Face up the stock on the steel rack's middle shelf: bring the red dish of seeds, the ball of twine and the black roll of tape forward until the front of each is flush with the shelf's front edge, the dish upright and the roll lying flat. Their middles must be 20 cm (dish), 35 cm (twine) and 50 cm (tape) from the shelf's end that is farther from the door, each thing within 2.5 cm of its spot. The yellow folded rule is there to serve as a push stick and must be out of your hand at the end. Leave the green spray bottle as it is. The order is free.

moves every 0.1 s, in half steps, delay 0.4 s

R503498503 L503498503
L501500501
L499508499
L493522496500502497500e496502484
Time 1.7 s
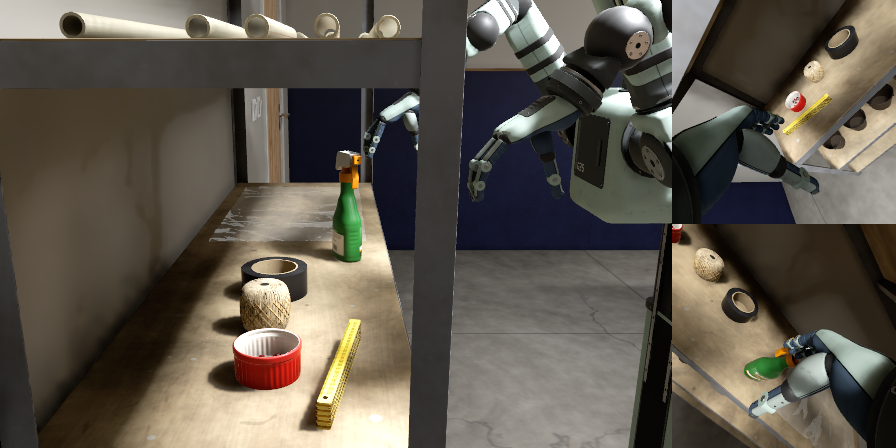C515 R527545551501600500400501497081t513490603i518589604m503590605r489590602e588473604 L557539439500600500600500504081t513510603i518411604m503411605r489410602e599468494

L487538493499504496500e497504475
L483552491499506496500e495506466
L477564491499508496500e493510456
L472574494499510493500e492512449
L466582500497512494500e493516442
L463584508496514496500e493518439
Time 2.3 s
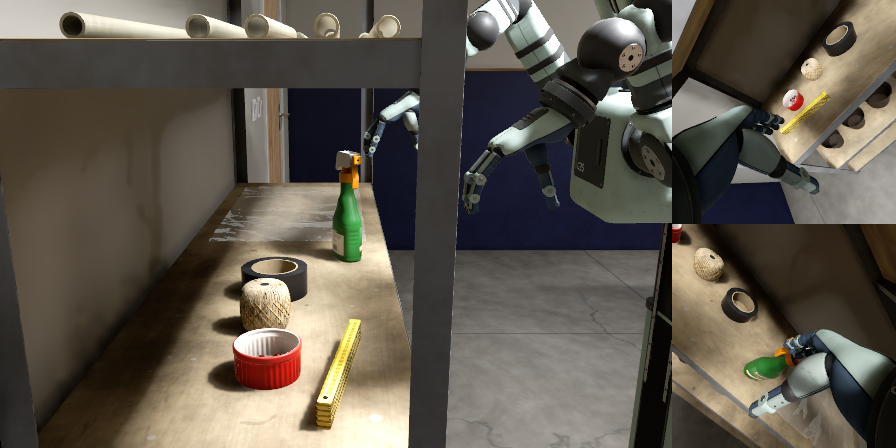C515 R527545552501600500400501497081t513490603i518589604m503590605r489590602e588473604 L555545438502600500600498501081t513510603i518411604m503411605r489410602e598469489

R503500503 L460584517496516499500e496522436
L457578525494516500500e498526435
L456570532493516501500e500530435
L455556537493516504500e503532438
L453542538493516507500e505534439
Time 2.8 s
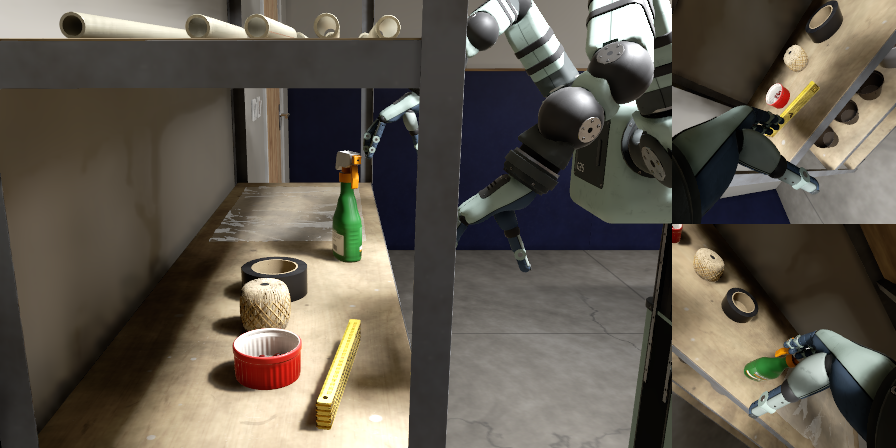C515 R527545551501600500400501497081t513490603i518589604m503590605r489590602e588473604 L546567438508600498599492490081t513510603i518411604m503411605r489410602e596473473

L453530538493514507500e506534443
L457516537493512507500e507534448
L462504532491510508500e509532455
L469496525491508508500e509528460
L474490520494506508500e509526466
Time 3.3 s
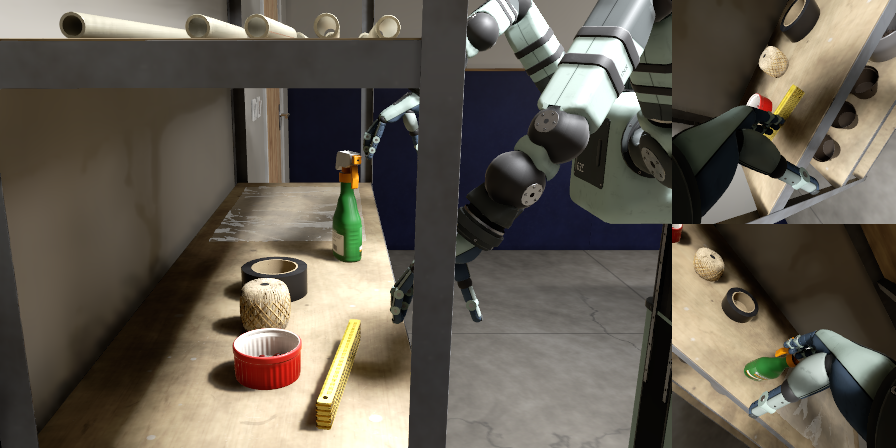C515 R527545551501600500400501497081t513490603i518589604m503590605r489590602e589473604 L533583446504600492597494476081t513510603i518411604m503411605r489410602e598481457

L480488514496504507500e507522473
L484488510496502504500e504518482
L491492506497502503500e500512489
L499494504e500508494
L501496504499500501500
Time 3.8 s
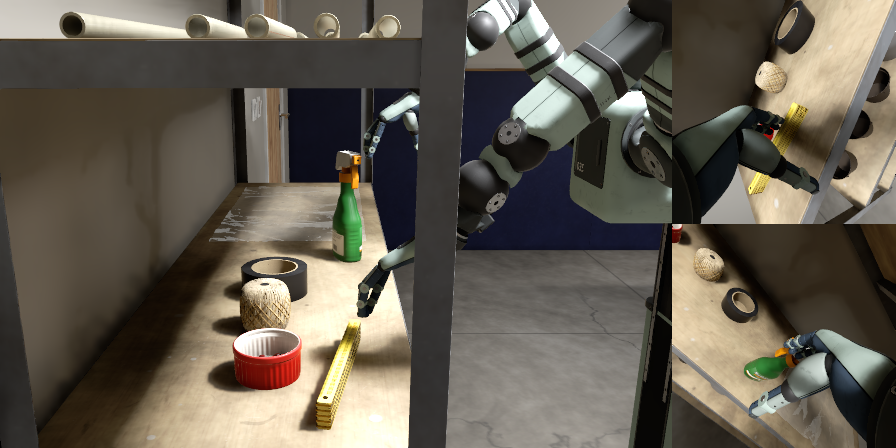C515 R527545551501600500400501497081t513490603i518589604m503590605r489590602e589473604 L523584452497599486595499468081t513510603i518411604m503411605r489410602e601488446

hold
hold
L501498501
R506500503 L499500501t500497501i500503501m500503500r500503500
R513504501 L493500504t500494501i500506501m500507500r500507500
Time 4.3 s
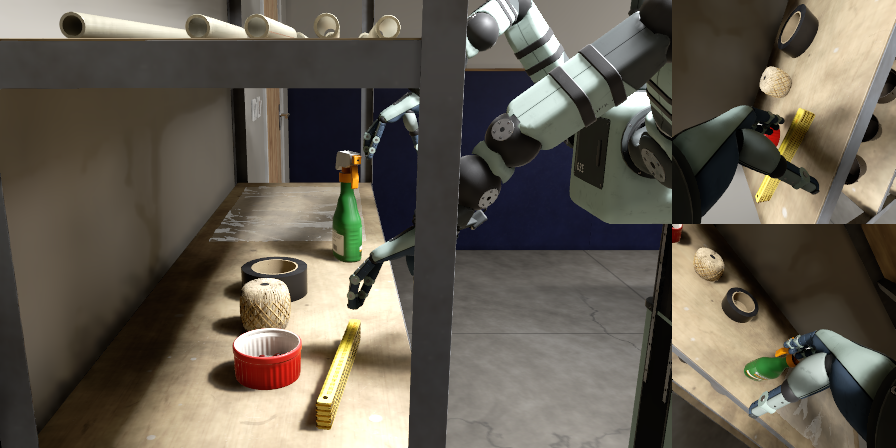C515 R527545551501600500400501497081t513490603i518589604m503590605r489590602e589473604 L521583453495598484595500468081t513510603i518411604m503411605r489410602e601490445

R523508506 L482502510t500491501i500509501m500510500r500509500
R527510516 L469504514t500490500i500510500m500510500r500510500
R527512533 L462508515t500489500i500510500m500510500r500511500
R522512551 L459508515t500489500i500510500m500511500r500511500
R517510568 L463506514t500489500i500510500m500511500r500511500
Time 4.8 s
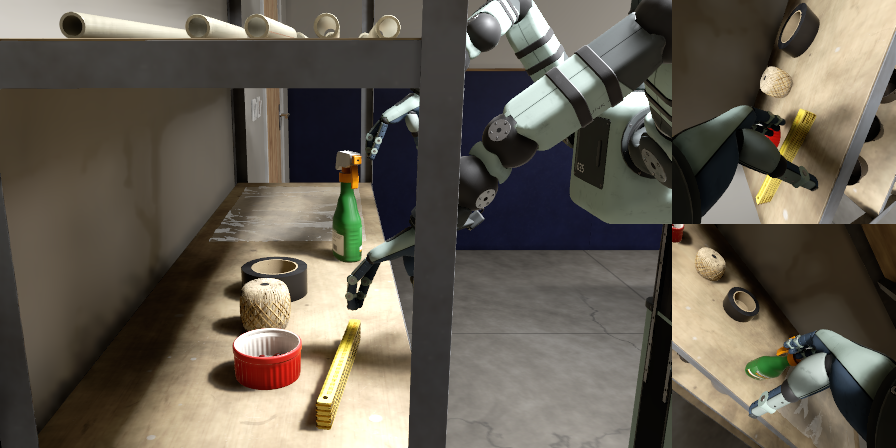C515 R529546551501600500400501497081t513490603i518589604m503590605r489590602e589472605 L519583454494598484595500467074t513504605i518418606m503417605r490417602e599490446

R509506581 L474502511t500491500i500504500m500502500r500505500
R502502588 L486500508t500501500i500500499m500501500r500501500
R501502589 Lt500499500i500502500m500503500r500502500
R501504583 L501498501t500493499i500505500m500503500
R500504574e511522562 Lt501478496i500513499m500506499
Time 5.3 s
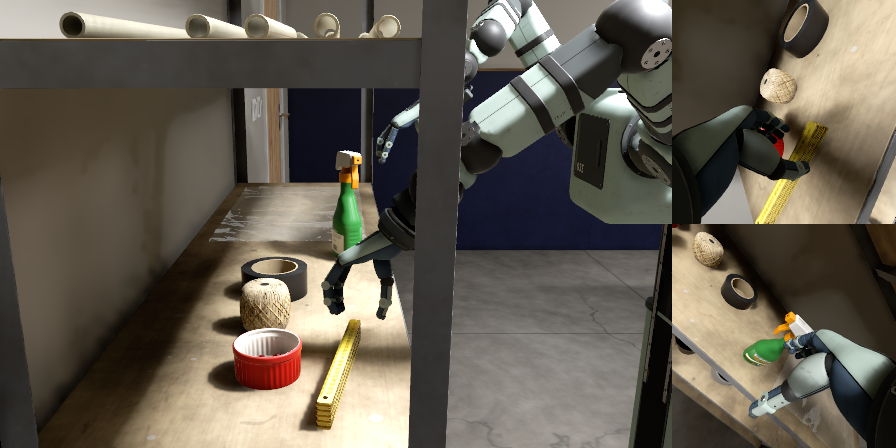C515 R533549565501600500400501497081t513490603i518589604m503590605r489590602e593472618 L509585457495598483595500468043t513488605i518432606m503432605r490432602e590493450

R500502557 Lt499500500i500501500m500501500
R500502540 Lt500507501i500497500
R501502524
hold
R503498503
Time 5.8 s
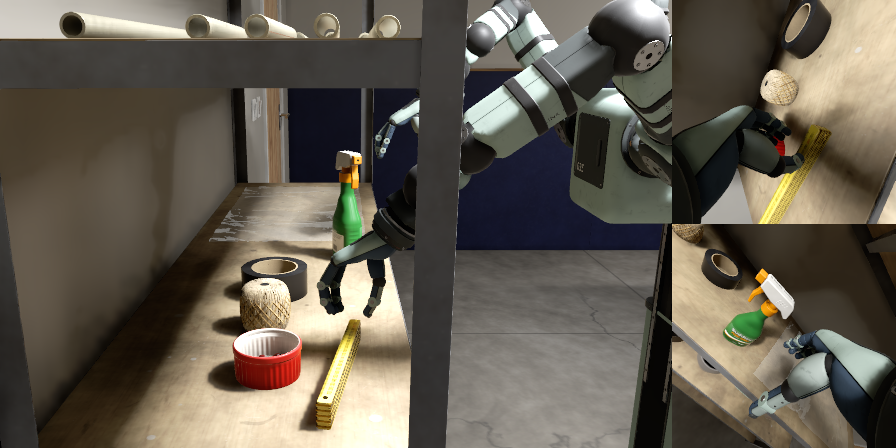C515 R533550585501600500400501497081t513490603i518589604m503590605r489590602e597477636 L508585457494598483595500468025t513476603i518440605m503436605r490434602e589494451

hold
L501498501
hold
hold
R504498501 L503496503
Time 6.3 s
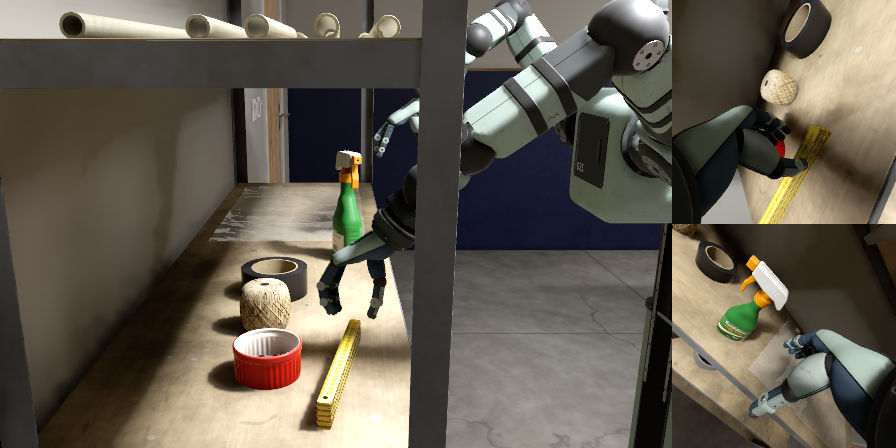C515 R533550588501600500400501497081t513490603i518589604m503590605r489590602e598478638 L508585457494598483595500468039t513487605i518435605m503435605r490434602e589494451

hold
hold
R503498503
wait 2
L503502500
L503508500
L503516497
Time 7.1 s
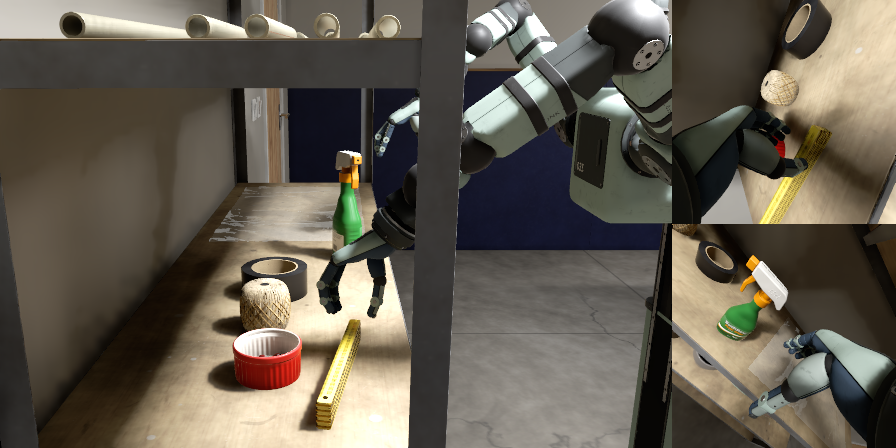C515 R533550589501600500400501497081t513490603i518589604m503590605r489590602e599478638 L508585457494598483595500468039t513487605i518435605m503435605r490434602e589493451

L501524496
L500530494
L500530494
L500530494
L501528496
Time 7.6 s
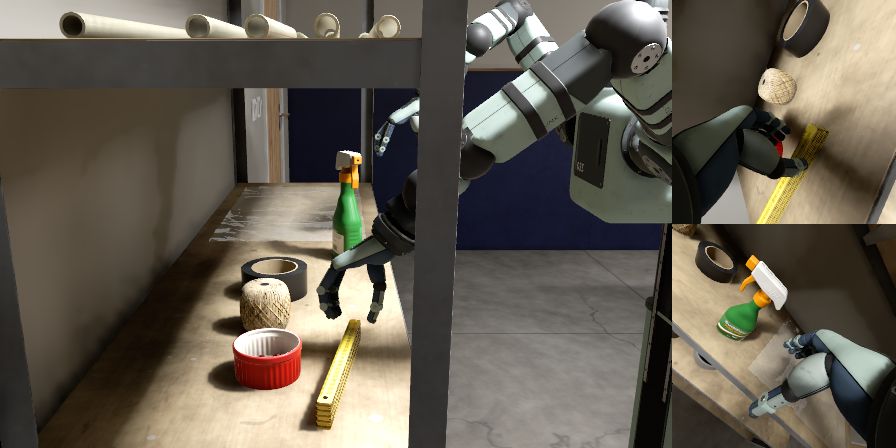C515 R533550589501600500400501497081t513490603i518589604m503590605r489590602e599478638 L508589457495598483595500468039t513487605i518435605m503435605r490434602e588495450

L501520496
L503512497
L503506500
hold
L501498501
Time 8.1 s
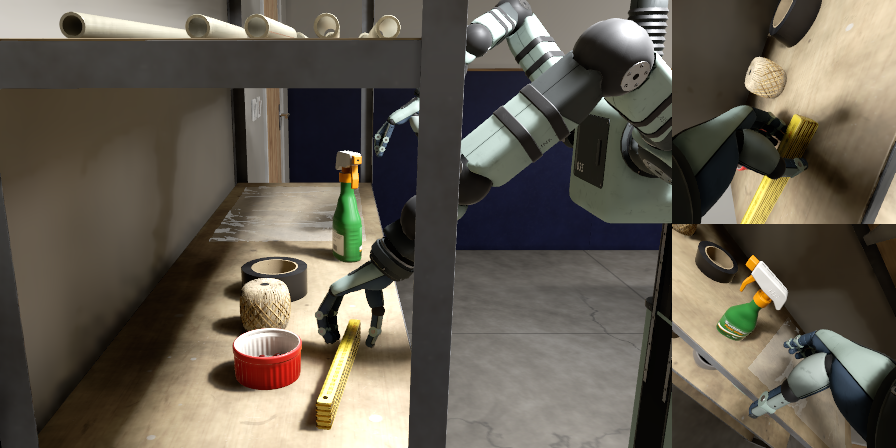C515 R533550589501600500400501497081t513490603i518589604m503590605r489590602e599478638 L507597455495598483595500468040t513487605i518435605m503435605r490434602e585500450

hold
Lt500496500i500505500m500504500r500504500
Lt501483500i501507501m500508500r500505500
Lt503475496i501507501m500507500
Lt505467488i501507501
Lt506468482i500507500r500501500
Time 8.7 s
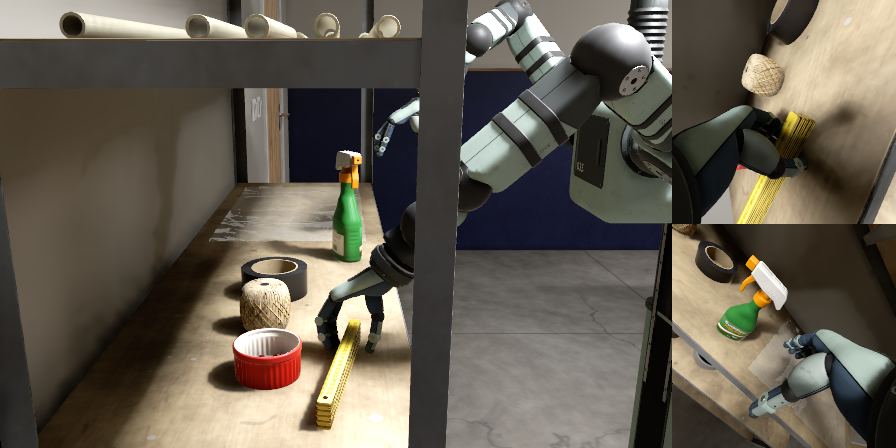C515 R533550589501600500400501497081t513490603i518589604m503590605r489590602e599478638 L507597455494598483595500468038t513486605i518436605m503435605r490435602e585501450

Lt505471479i500507500
Lt504472478i499507501m500504499
Lt504473477i499507501m500508498
Lt503474476i499512499m500512496r500501500
Lr500502500
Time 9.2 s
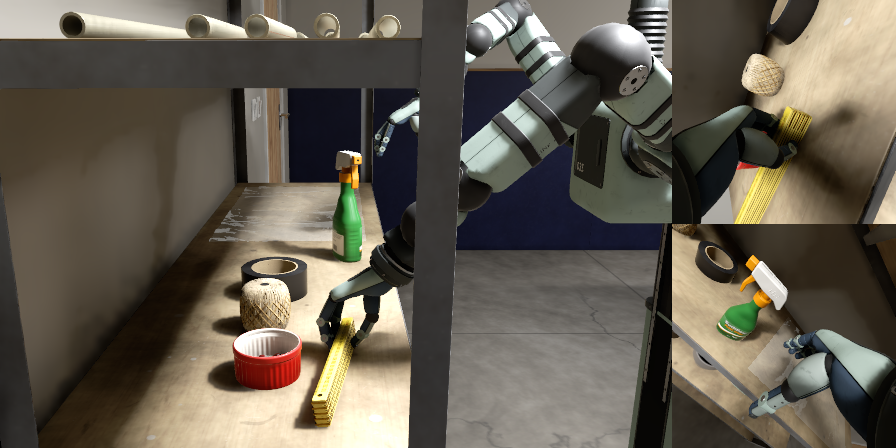C515 R533550589501600500400501497081t513490603i518589604m503590605r489590602e599478638 L507598455494598483595500468011t517461600i519436608m503439606r490439602e585501450

Lr500502499
hold
hold
L504488501
L504478501
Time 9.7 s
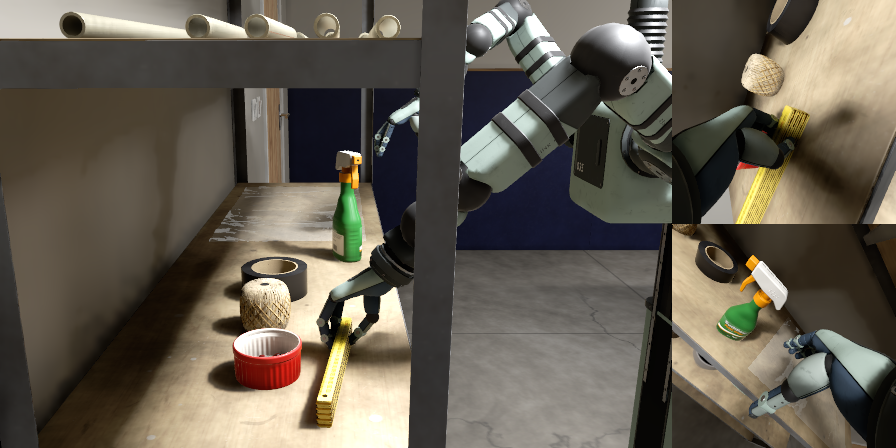C515 R533550589501600500400501497081t513490603i518589604m503590605r489590602e599478638 L507598455494598483595500468010t517458597i519433608m503438606r489439602e585501450

L501464501501500501500
L501452501
L504444504506502506500
L506442506510504510500e534488478
L507446507515506513500
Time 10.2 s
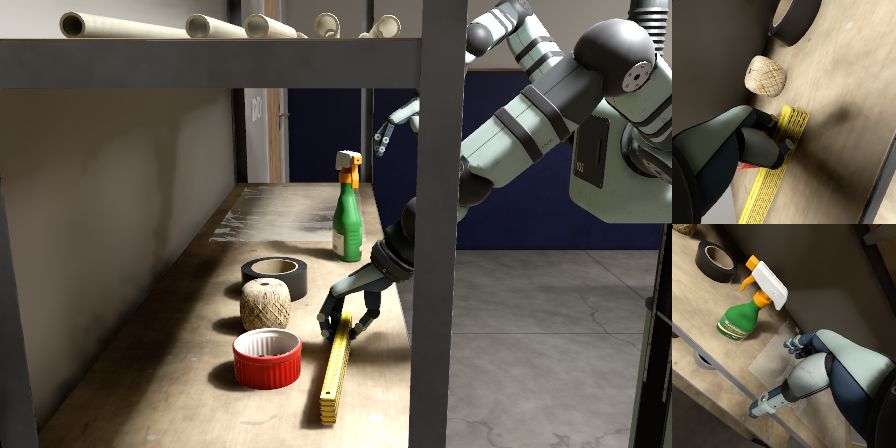C515 R533550589501600500400501497081t513490603i518589604m503590605r489590602e599478638 L507594455494599484595500468010t517458597i519433608m503438606r489439602e586499449

L506452509523506517500
L507458510525508520500
L507460510527508521500
L507460510528508520500
L508462511528508520500
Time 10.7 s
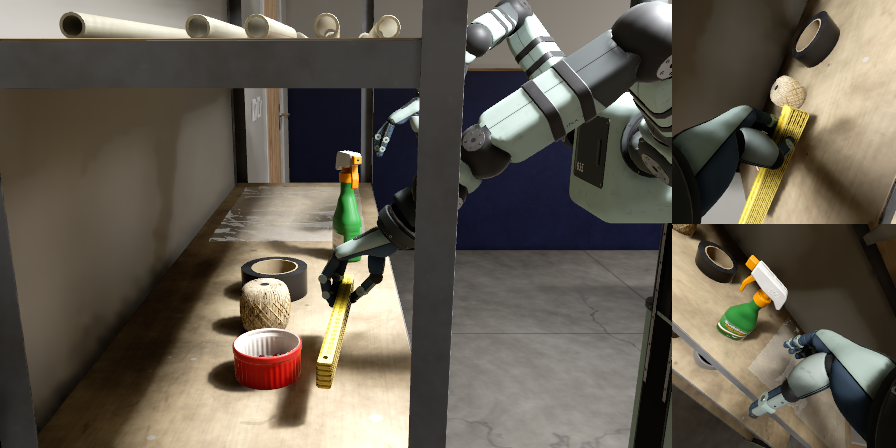C515 R533550589501600500400501497081t513490603i518589604m503590605r489590602e599478638 L508580457484599496593513465010t517458597i519433608m503438606r489439602e596496443

L507462513528508523500
L507462513528508523500
L506462511527508521500
L506462511527508521500
L507462513528508523500
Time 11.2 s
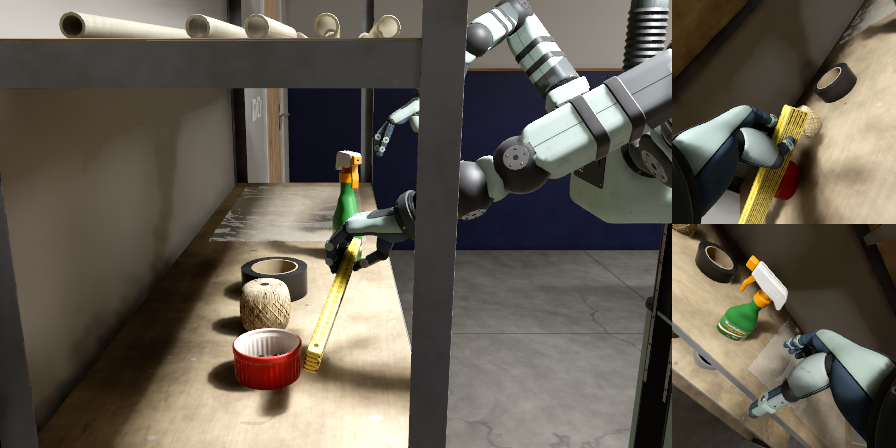C515 R533550588501600500400501497081t513490603i518589604m503590605r489590602e599478638 L508570460467591524585540466010t517458597i519433608m503438606r489439602e607504432

L507464513528508523500
L499466513525508520500
L487470510523508517500
L467476507518506513500
L452484505511504509500
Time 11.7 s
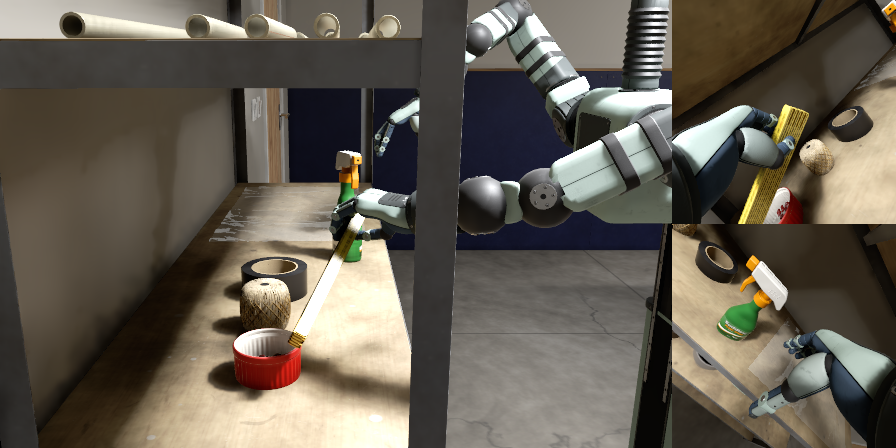C515 R533550588501600500400501497081t513490603i518589604m503590605r489590602e599478638 L509560464453574548572564474010t518458597i519433608m503438606r489440602e613515426

L432490505506502506500
L421496502
L426498502
L439496501
L456496501
